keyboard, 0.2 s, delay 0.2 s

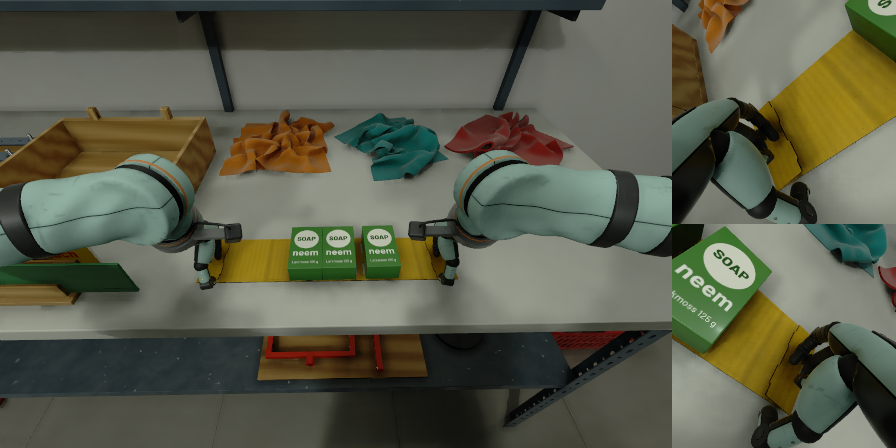R 163 394 297, -3 97 -24, 12 24 96, 31, tips 13 9 91, 13 70 91, 5 36 63. L -188 393 291, 4 97 -23, 16 -24 -96, 31, tips 13 -9 91, 13 -70 91, 5 -37 63. Base. Head 0 26. Camera 404, 0 70 71, 100 0 0

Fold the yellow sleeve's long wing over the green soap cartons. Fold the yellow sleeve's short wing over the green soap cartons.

R> d5 r8 q2 index 0 -1 0 L> a4 r8 e1 x1
